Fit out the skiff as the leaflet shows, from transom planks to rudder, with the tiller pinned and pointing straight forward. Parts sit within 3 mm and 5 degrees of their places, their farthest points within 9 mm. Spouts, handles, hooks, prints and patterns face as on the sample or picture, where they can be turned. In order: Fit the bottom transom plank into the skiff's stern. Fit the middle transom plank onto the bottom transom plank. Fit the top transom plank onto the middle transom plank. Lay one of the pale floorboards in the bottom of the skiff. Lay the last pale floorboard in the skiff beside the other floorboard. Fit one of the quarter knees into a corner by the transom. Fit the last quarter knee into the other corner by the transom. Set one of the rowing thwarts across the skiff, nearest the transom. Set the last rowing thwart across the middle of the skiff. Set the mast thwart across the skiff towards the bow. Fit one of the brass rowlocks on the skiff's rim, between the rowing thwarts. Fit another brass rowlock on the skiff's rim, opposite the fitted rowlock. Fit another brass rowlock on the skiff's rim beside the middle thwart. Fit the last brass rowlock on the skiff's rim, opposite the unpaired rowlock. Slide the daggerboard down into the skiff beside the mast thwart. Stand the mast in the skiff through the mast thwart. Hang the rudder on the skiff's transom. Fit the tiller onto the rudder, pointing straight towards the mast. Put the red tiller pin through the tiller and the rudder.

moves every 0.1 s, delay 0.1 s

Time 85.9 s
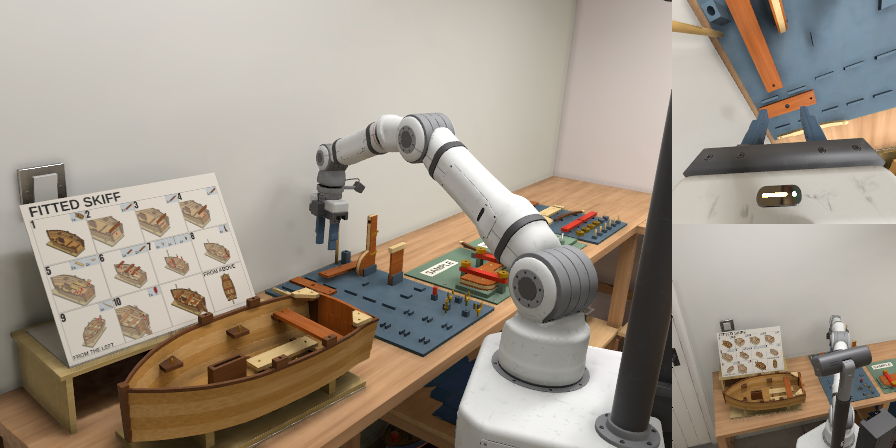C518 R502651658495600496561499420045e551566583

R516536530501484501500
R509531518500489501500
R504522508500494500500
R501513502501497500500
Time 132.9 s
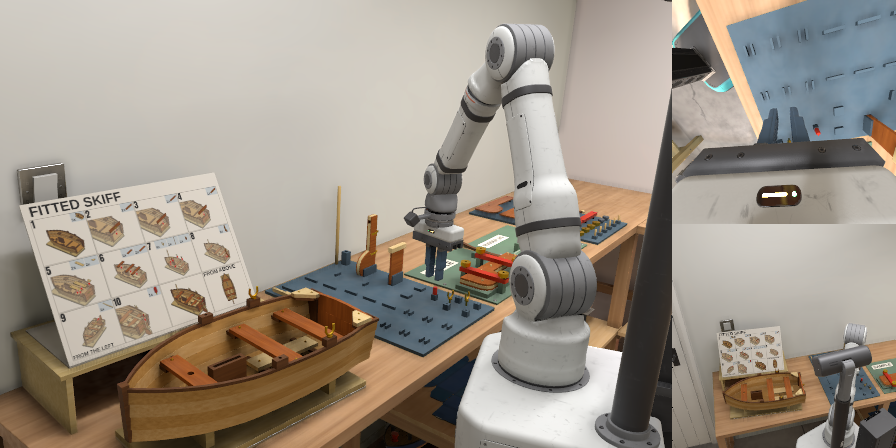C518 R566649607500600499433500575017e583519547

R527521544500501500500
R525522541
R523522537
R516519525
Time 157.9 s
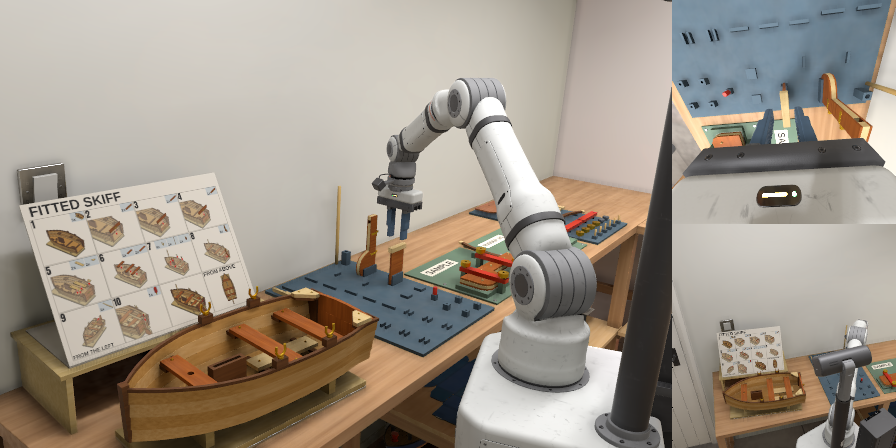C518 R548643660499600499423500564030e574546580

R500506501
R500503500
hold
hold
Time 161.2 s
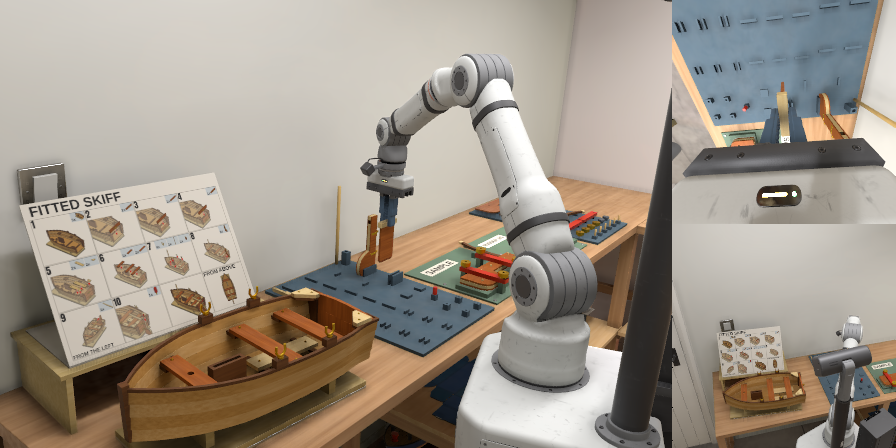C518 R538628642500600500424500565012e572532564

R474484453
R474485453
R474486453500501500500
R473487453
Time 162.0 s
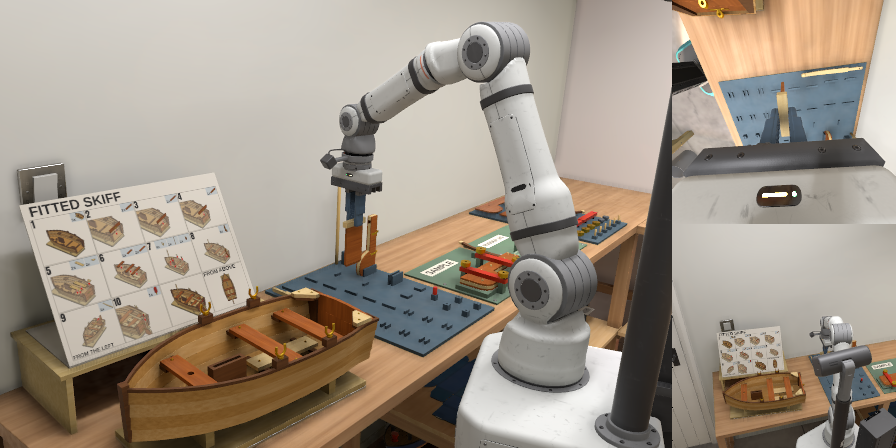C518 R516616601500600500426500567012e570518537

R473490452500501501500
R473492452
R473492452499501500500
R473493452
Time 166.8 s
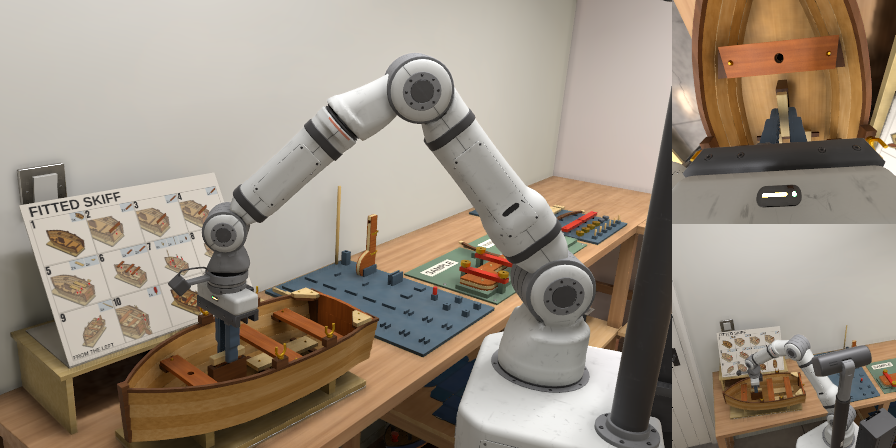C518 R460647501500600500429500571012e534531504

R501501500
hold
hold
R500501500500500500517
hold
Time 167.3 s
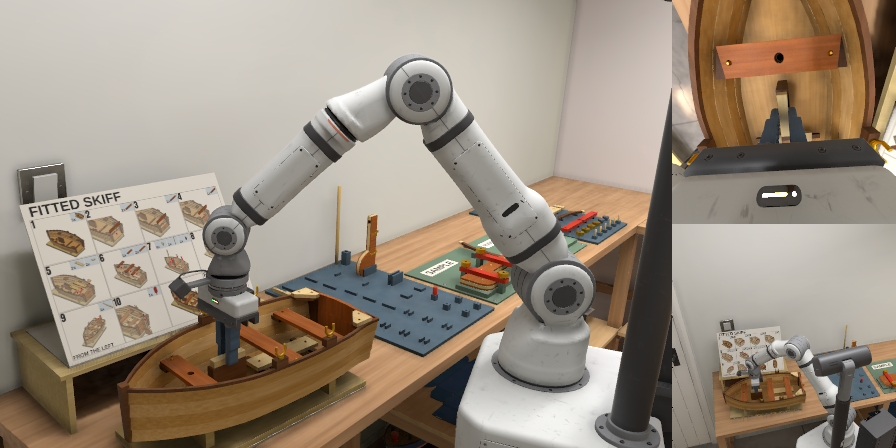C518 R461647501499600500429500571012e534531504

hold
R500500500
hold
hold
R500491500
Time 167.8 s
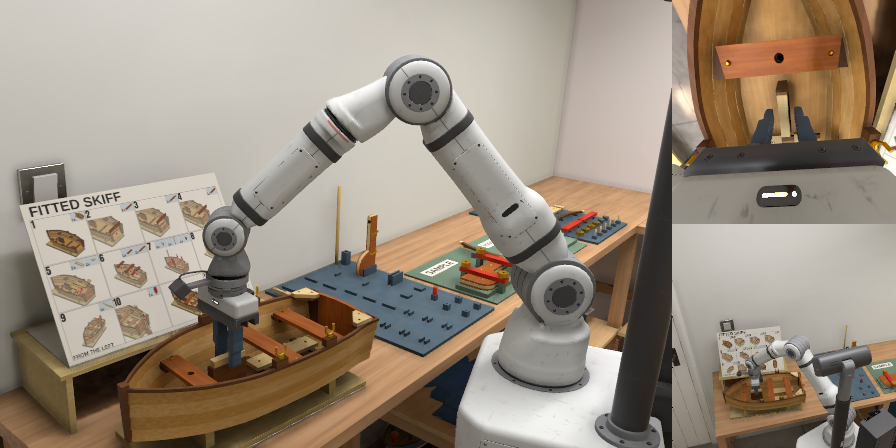C518 R461648501499600500429500571029e534531504

R501483502500499500500
R509478514501495499500
R517477528502491498496
R522479540502489498500
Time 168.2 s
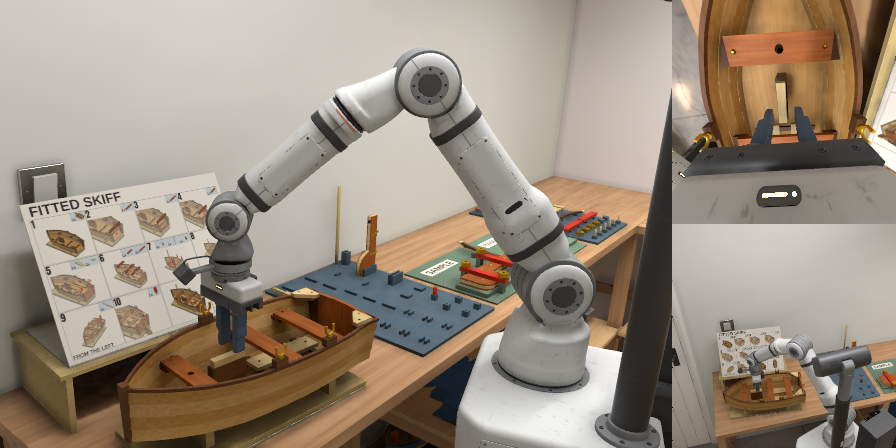C518 R463641505500600501426500567029e537528505

R524482545503488498500
R525485548503487497500
R524486549503487497500
R523487551504487498500
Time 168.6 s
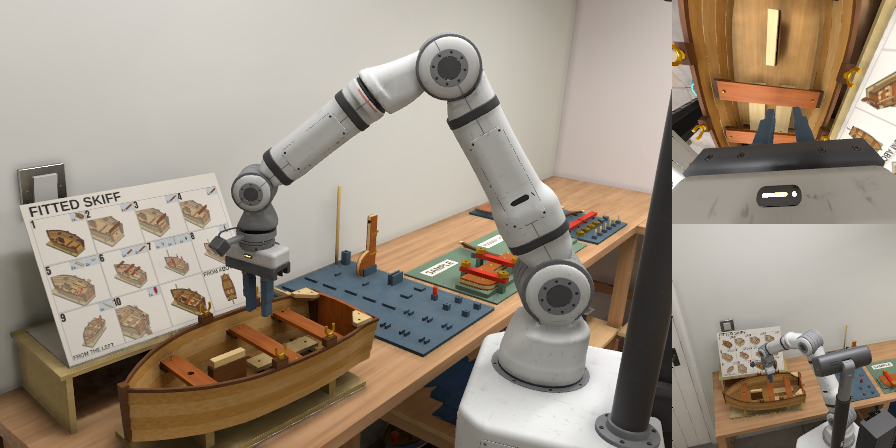C518 R473633525503600505415500553025e546523511

R523488551504487498500
R521488551504487498500
R520489551504487499500
R520489552504487499500
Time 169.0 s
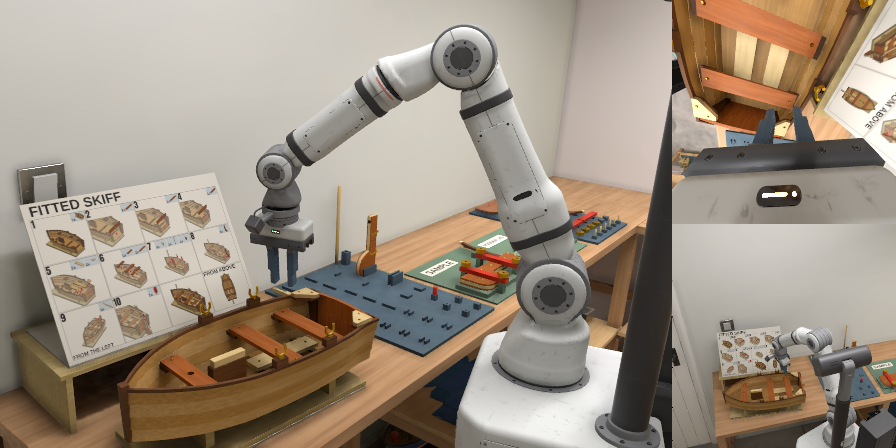C518 R483628547504599510406500535025e554519517

R519490553504487499500
R517490553504487499500
R517490553504487499500
R517490553505487499500
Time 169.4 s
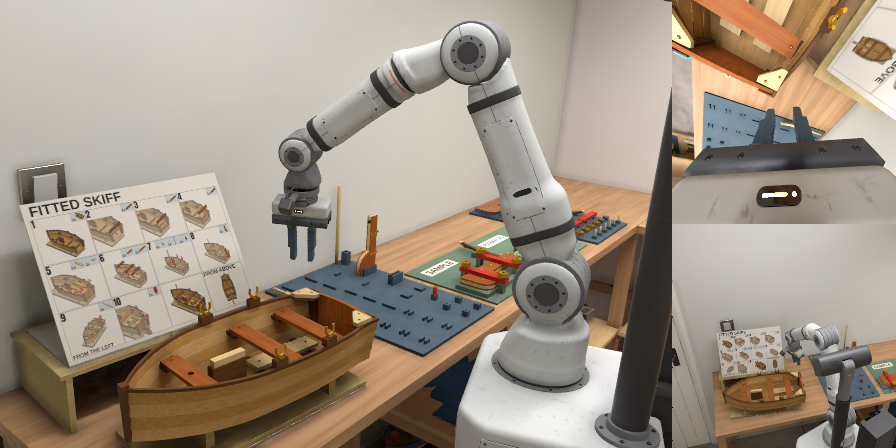C518 R490624570503599516401500516025e559518523

R516491553505487500500
R514492554504487500500
R514492554504487500500
R513492554504487500500
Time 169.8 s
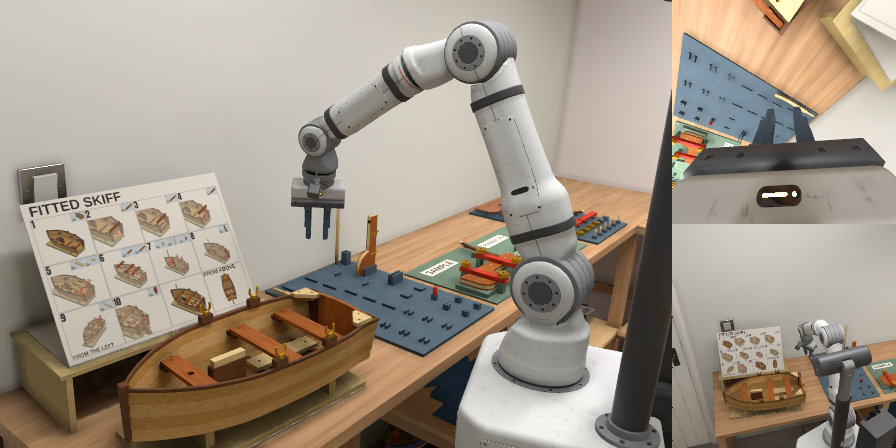C518 R497620593499598522400500497025e563518530

R512491554505487500500
R511492555505487501500
R511492555504487501500
R510492555504487501500
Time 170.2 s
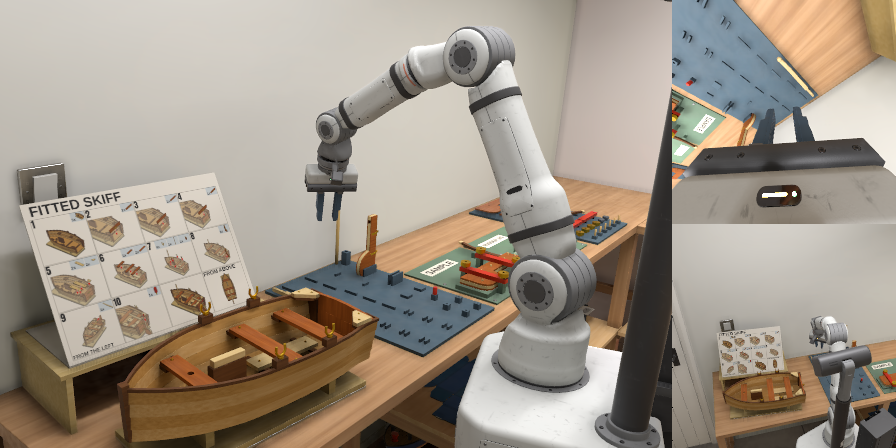C518 R502616616493596526403499478025e564520538

R509493555504487501500
R508494555504487501500
R508493555504487501500
R507494555504487502500
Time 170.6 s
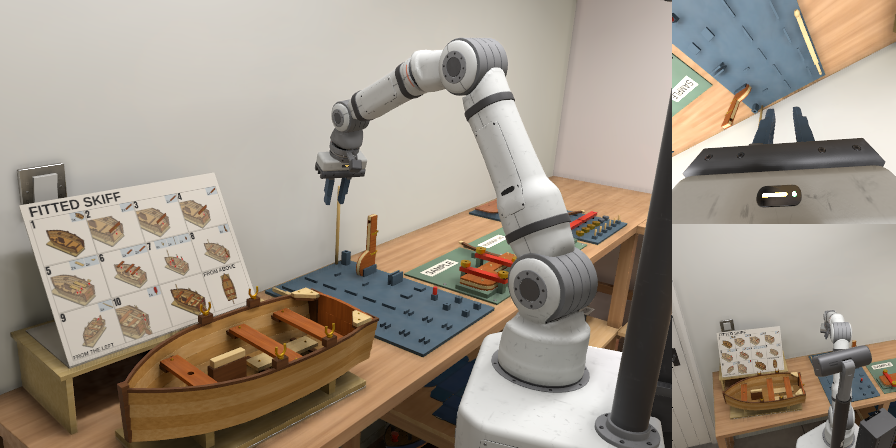C518 R506614640487595529409500459025e564525550

R506494556504487502500
R505495556504487502500
R504495556504487502500
R503496555504487503500
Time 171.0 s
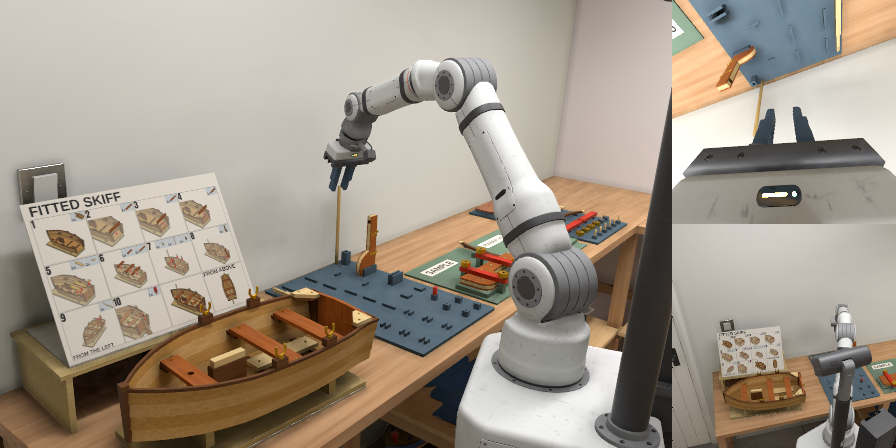C518 R508611664478593530419499442025e564535564

R502497555504488503500
R500499550503489502500
R499500545503490502500
R499502535502492502500
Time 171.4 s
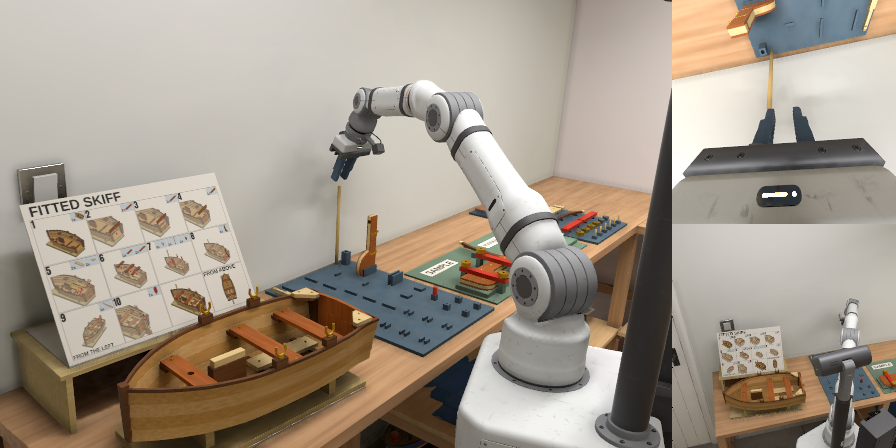C518 R509610686470591529430499428025e563553581

R499505523502494502500
R498507513
R499505505501499501500
R500504501
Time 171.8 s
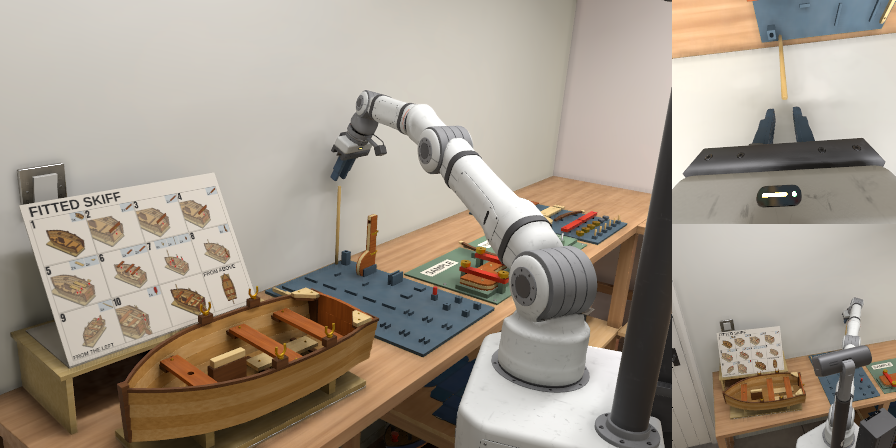C518 R508613694466590528436499423025e563571592

hold
hold
hold
hold
hold
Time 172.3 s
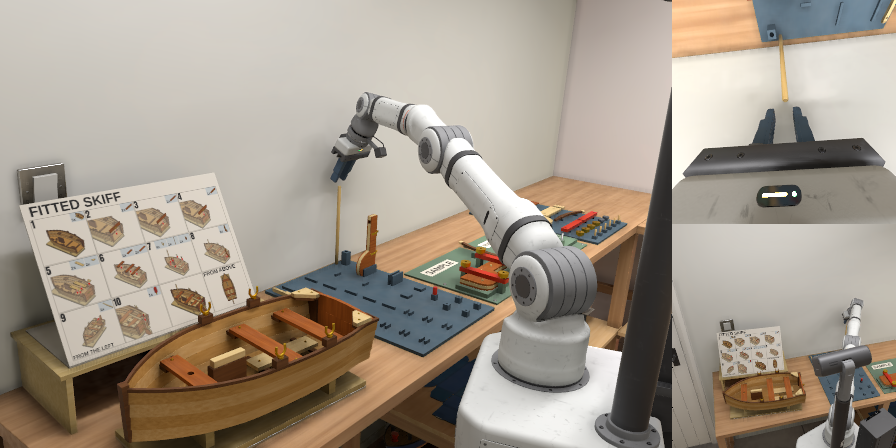C518 R509614694465589528436499423025e563571592

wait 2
R500508498
R500517496501500499500
R500521497
R500520499
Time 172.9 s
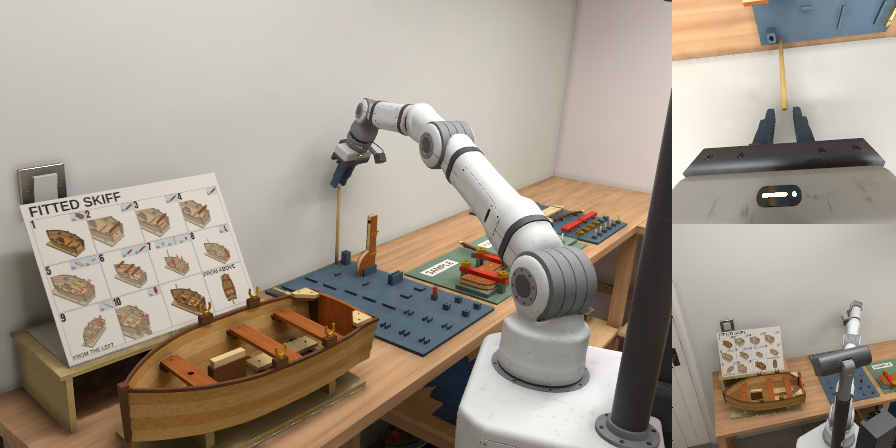C518 R508618694466589529436500423025e563568591

R500518500
R500514500
R500509499
R500505499
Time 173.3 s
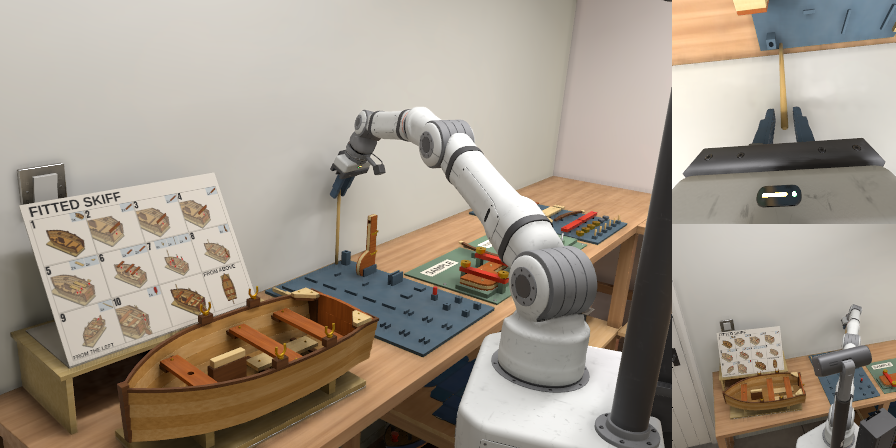C518 R508625694466589529436501423025e563568590

R500502500
hold
hold
R500500500500500500475
hold
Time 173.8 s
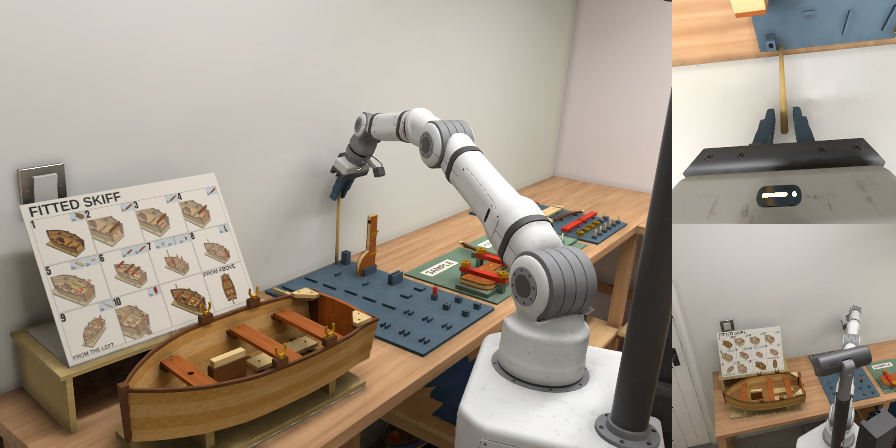C518 R508626694466589529436501423025e563568590

hold
hold
hold
hold
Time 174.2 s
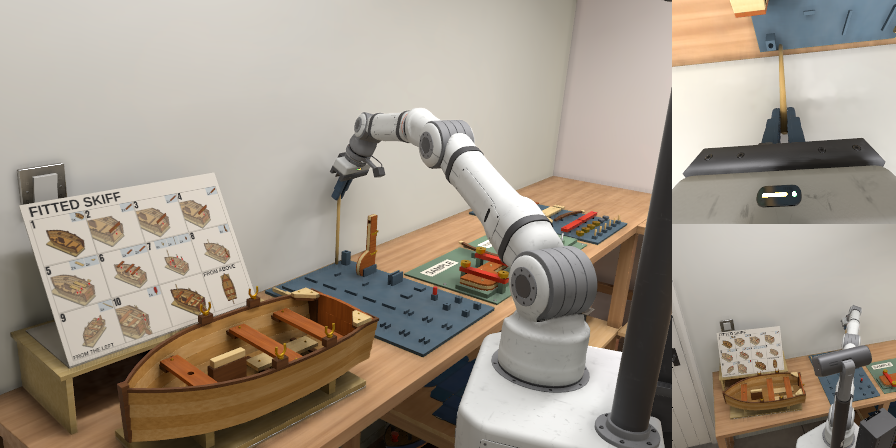C518 R508626694466589529436501423009e563568590

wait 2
R500489500
R500478500
R501468500
R500465497
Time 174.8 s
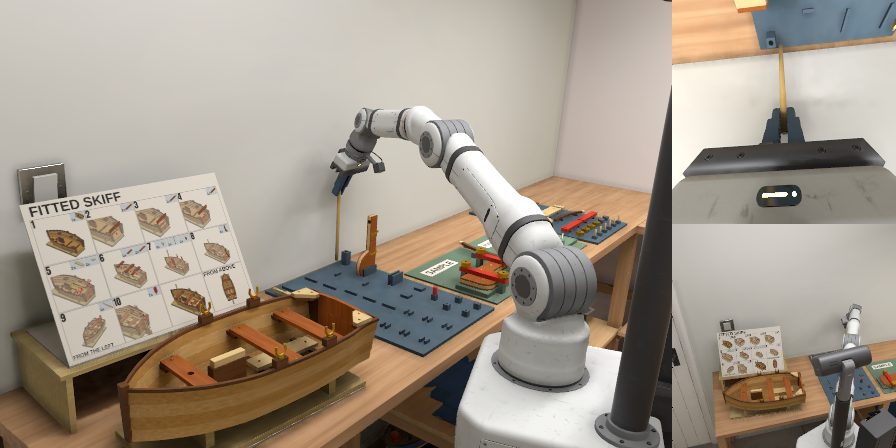C518 R508622694466589529436501423008e563568590

R499469483
R498476465500501500500
R497480452
R497483447
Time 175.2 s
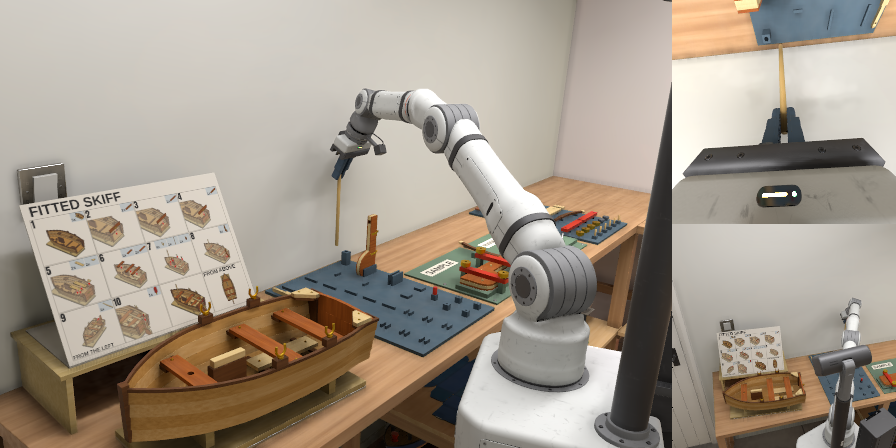C518 R508609687466589529435501424008e564555583

R495486446
R494487445499501499500
R493487444
R492488444
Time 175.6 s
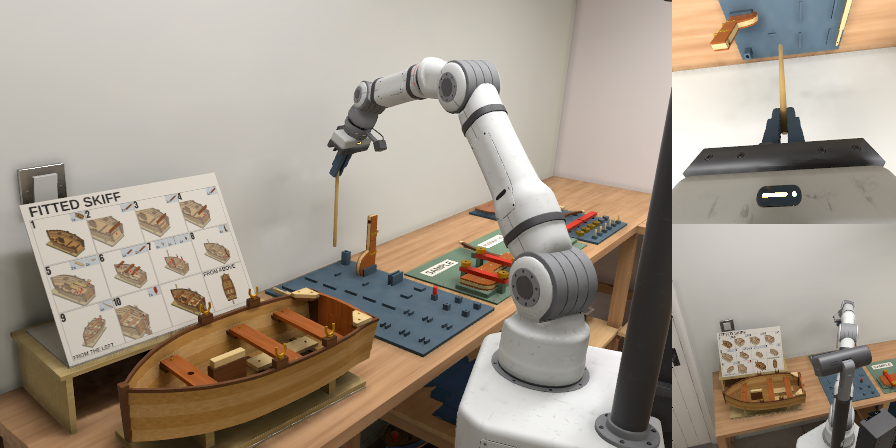C518 R506603664466589530435501424008e567534564

R491488445
R490488445
R489489445499501500500
R488489446
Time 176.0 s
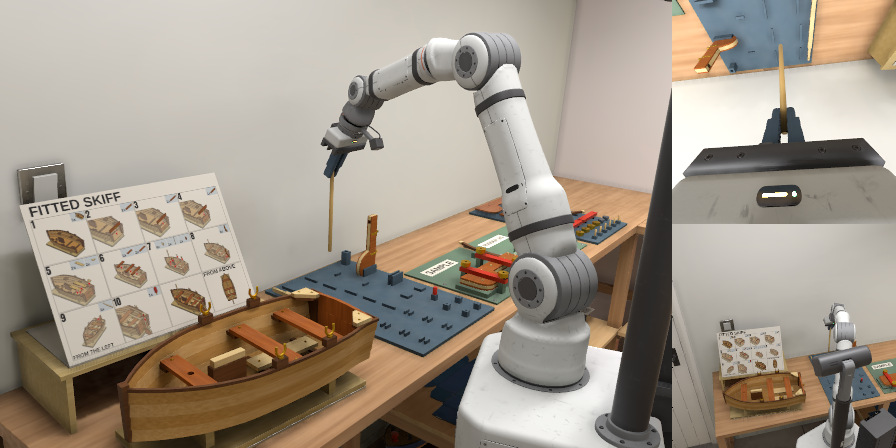C518 R502598640467589530434501425008e570522547

R487490446
R487490446
R486490446
R486490446499501500500
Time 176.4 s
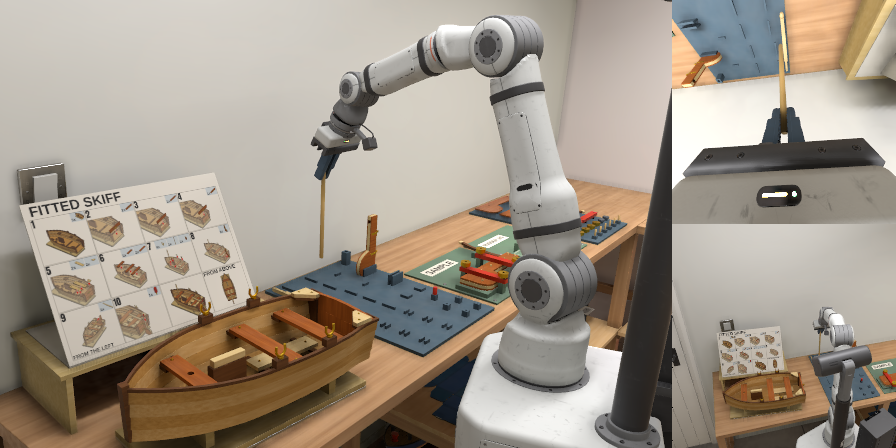C518 R497593617467589530433501426008e574515531

R485491446
R484492446
R484492446
R483492446
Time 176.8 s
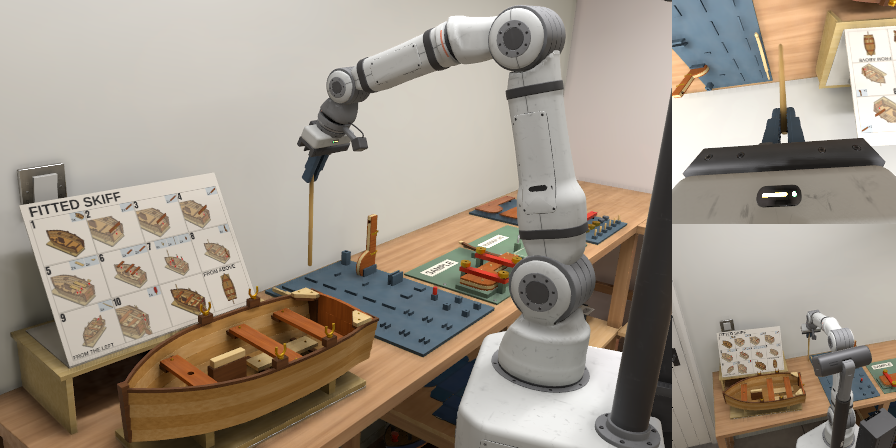C518 R490589593468590531432501426008e579511520

R482492446
R481493447499501500500
R481494447
R480494447
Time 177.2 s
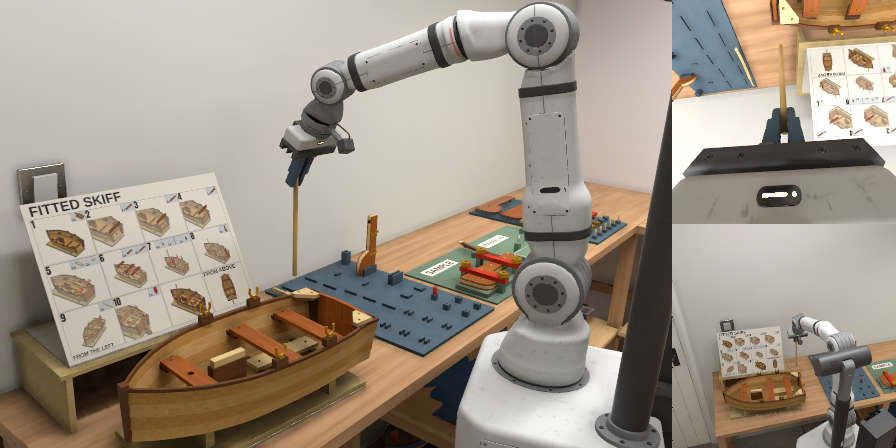C518 R483586570468590531432501427008e582510512

R480495447
R479495448
R478496448499501500500
R477497448
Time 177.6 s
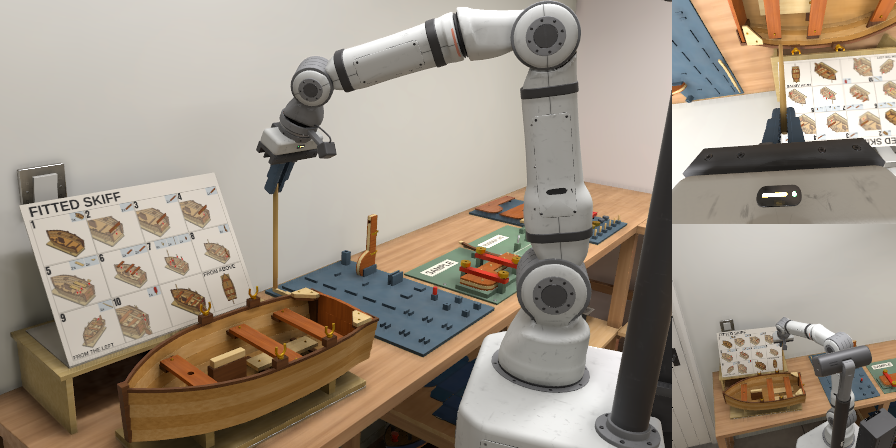C518 R475584547468590531431501427008e581510509

R477498448
R476499448500500500500
R475500449
R474502449
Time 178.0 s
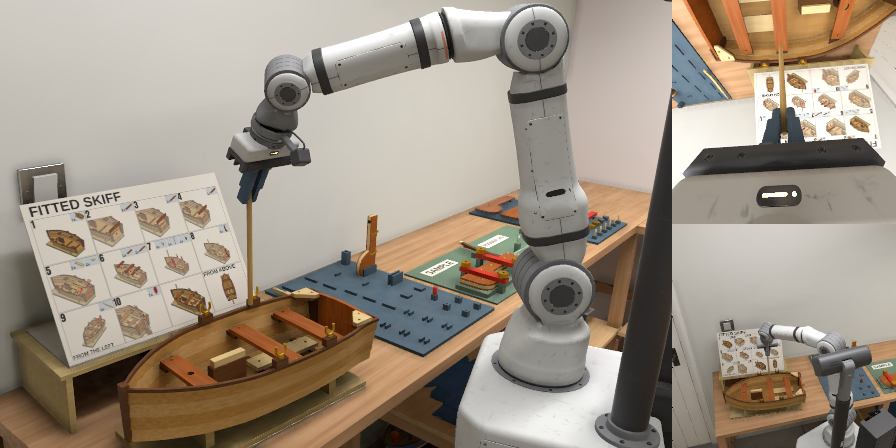C518 R465583525469590532430501428008e574511506

R474504450499501500500
R474507451
R474513454
R475520459500500500500
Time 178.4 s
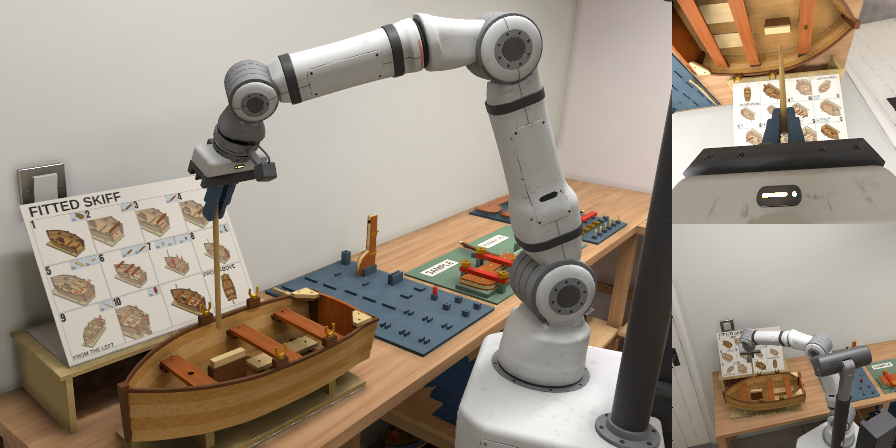C518 R454584503470590532429501429008e562515500

R482522471
R491521486
R498515497
R500509500
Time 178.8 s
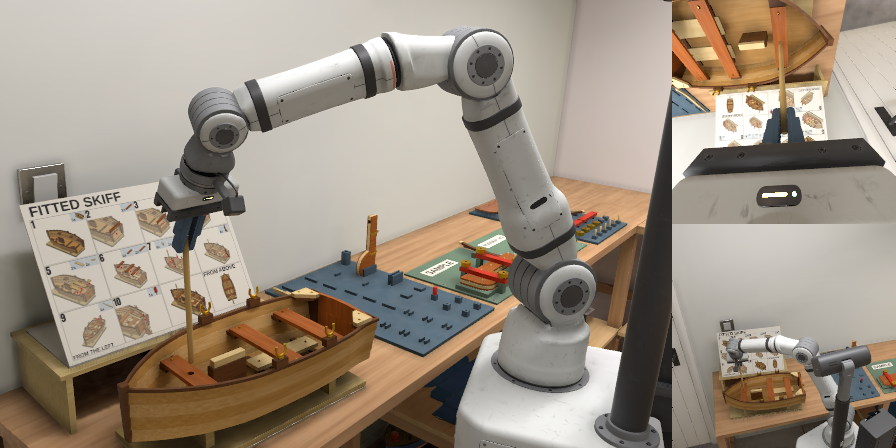C518 R446593491470590532429501430008e552520494

R500504500
hold
hold
hold
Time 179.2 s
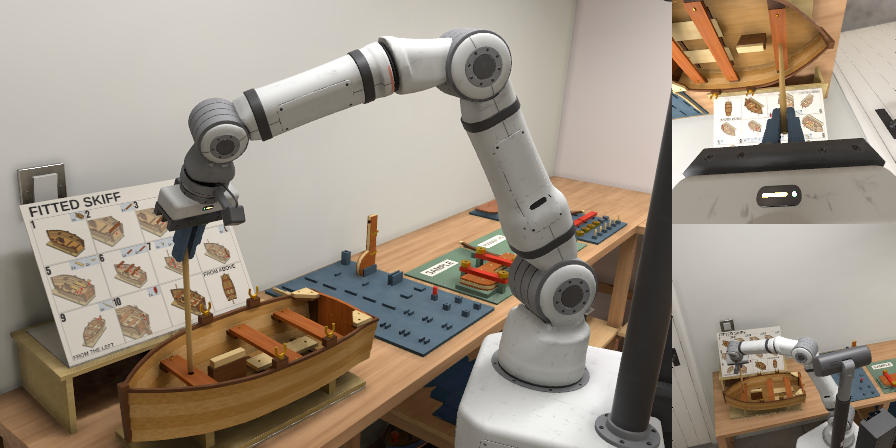C518 R446596491470590532429501429008e551521494

R500500500
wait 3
R500503500
R501505501
R501506501
R501505500
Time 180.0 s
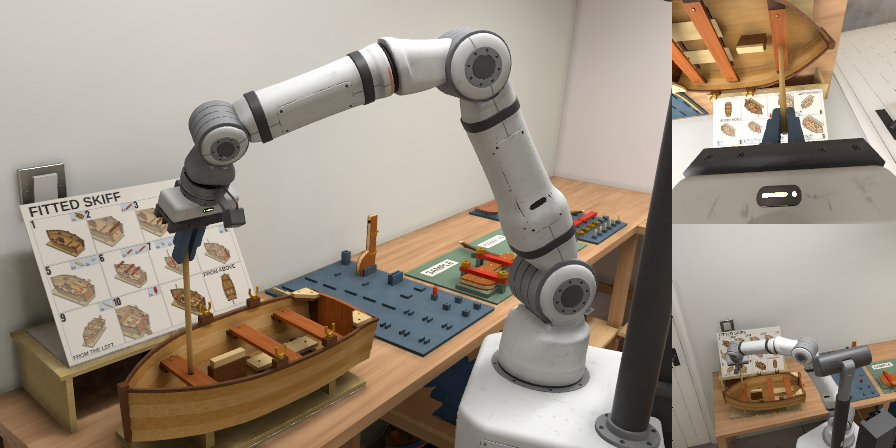C518 R446597491470590532429501429008e551521494

R501505500
R500504500
hold
hold
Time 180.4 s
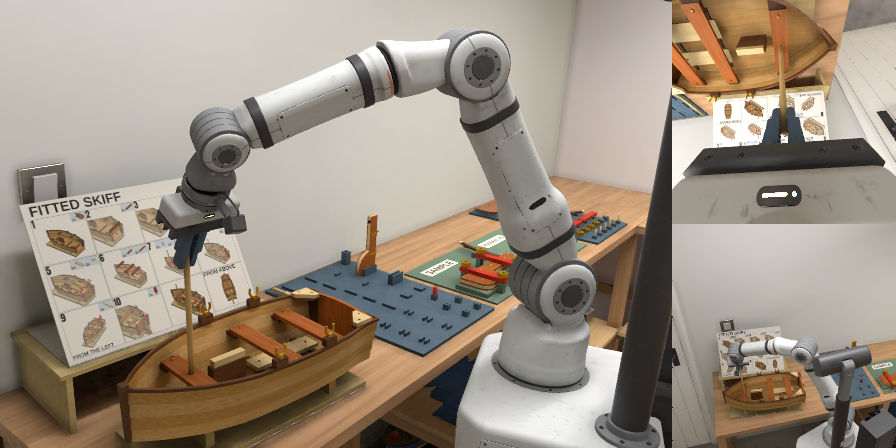C518 R446599491470590532429501429008e551521494

R500501500
R500511500
R500521500
R501525500
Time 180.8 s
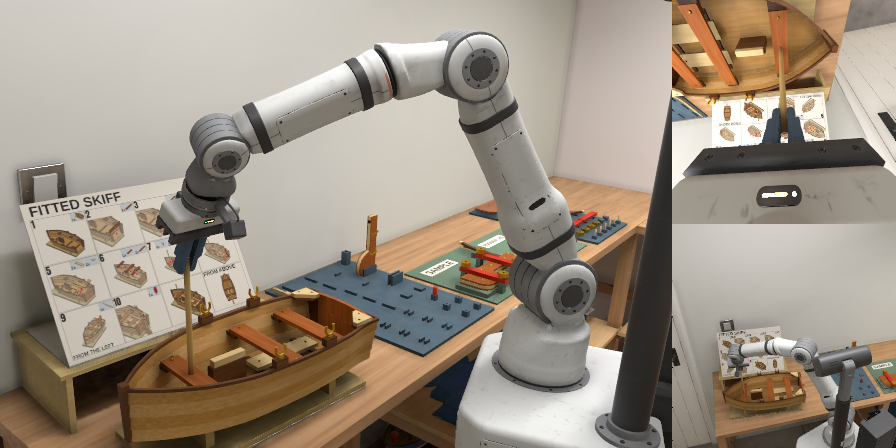C518 R446602491469590532429501429008e550521494

R501523500
R501518500
R500513500
R500511500
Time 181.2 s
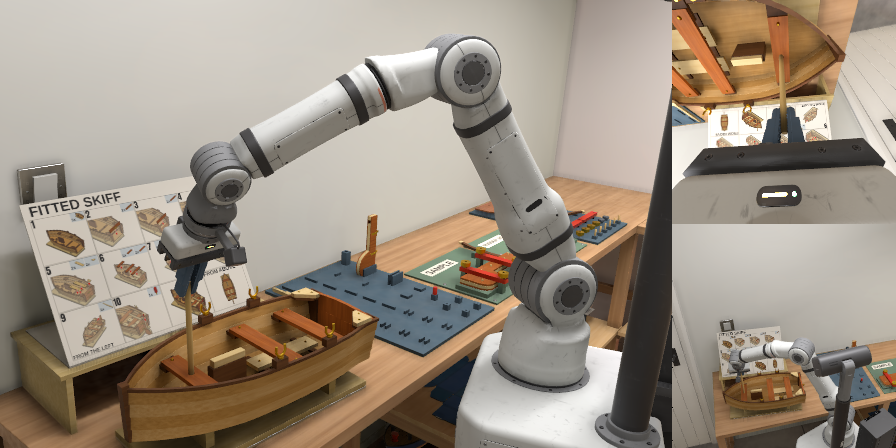C518 R446611491469590532429501429008e547523493

R501510500
hold
R500502500499500499500
R500502500
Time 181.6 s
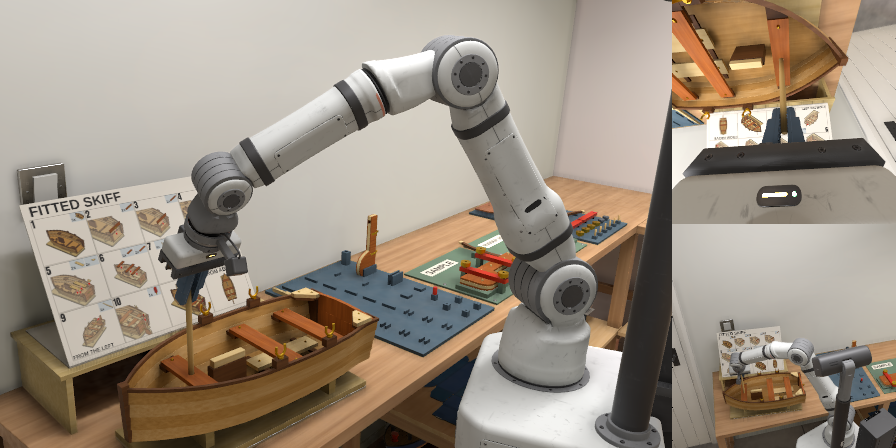C518 R446614491469590532429501429008e546523493

hold
R500500500500500500500
hold
hold
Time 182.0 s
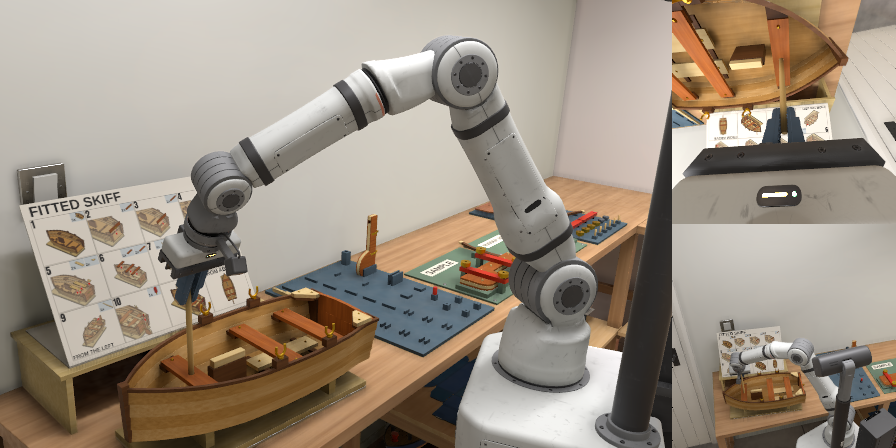C518 R446614491469590532429501429008e546523493

hold
hold
R500500500500500500517
hold
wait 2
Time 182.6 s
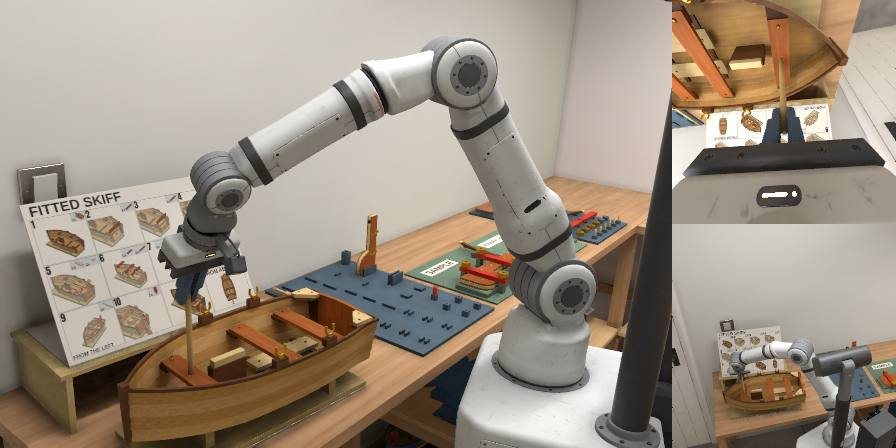C518 R446614491469590532429501429009e546523493

hold
hold
hold
hold
